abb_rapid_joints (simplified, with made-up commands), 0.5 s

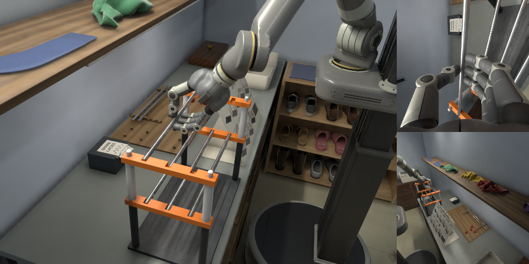R joints -54 37 8 93 136 -55 115, 529 504 347, 63 -4 -78, -78 -1 -63, 6, tips 0 -17 175, 30 13 177, 0 13 177, -30 12 177. Torso joints 913. Base. Camera 262 1267 820, 22 -81 -54, -95 -30 5
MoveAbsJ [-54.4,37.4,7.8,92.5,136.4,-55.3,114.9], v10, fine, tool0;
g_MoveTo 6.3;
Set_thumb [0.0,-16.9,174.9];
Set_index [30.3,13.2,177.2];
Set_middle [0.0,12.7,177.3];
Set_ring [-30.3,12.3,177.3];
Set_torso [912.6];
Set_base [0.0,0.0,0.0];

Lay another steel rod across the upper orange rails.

MoveAbsJ [-54.6,37.3,7.2,94.0,133.9,-52.1,116.6], v20, fine, tool0;
g_MoveTo 0.0;
Set_thumb [0.0,-8.6,171.6];
Set_index [30.3,9.0,175.8];
Set_middle [0.0,7.1,175.4];
Set_ring [-30.3,7.0,175.4];
Set_base [-0.1,0.0,0.0];
